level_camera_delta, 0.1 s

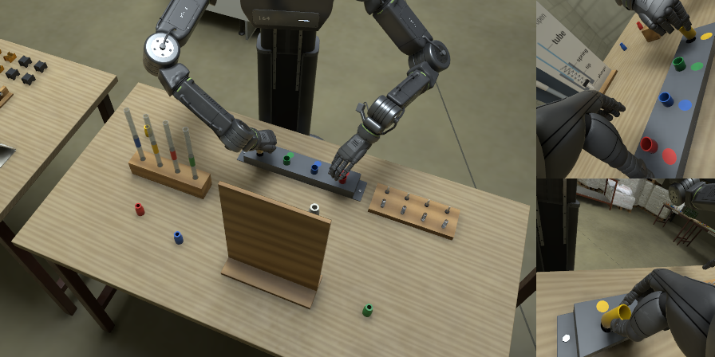R -21 1203 967, -12 95 28, 92 1 38, 9, tips 13 24 104, 13 52 105, 6 38 52, -8 35 47, -18 35 43. L 222 1174 873, 0 100 0, 82 0 57, 81, tips 13 10 103, 18 -89 104, 3 -90 105, -11 -90 102, -24 -88 86. Base. Camera 1287, 0 82 57, 100 0 0

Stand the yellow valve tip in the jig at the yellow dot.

R500501499500500500491t501513496i502488496m500500500r500499500l500500500 L500500500 B500500500
